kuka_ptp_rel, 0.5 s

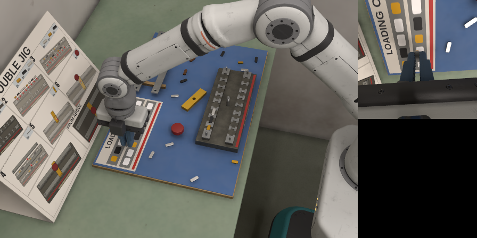R joints -13 39 87 0 53 99, 649 132 55, 1 0 -100, -100 -6 -1, 7. Torso joints 429. Camera 269 738 991, 23 -59 -77, -94 -33 -3

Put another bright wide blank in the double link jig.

PTP_REL {A1 8.52, A2 -12.03, A3 19.62, A4 0.06, A5 -7.56, A6 -8.58}
GRIP(0.0)
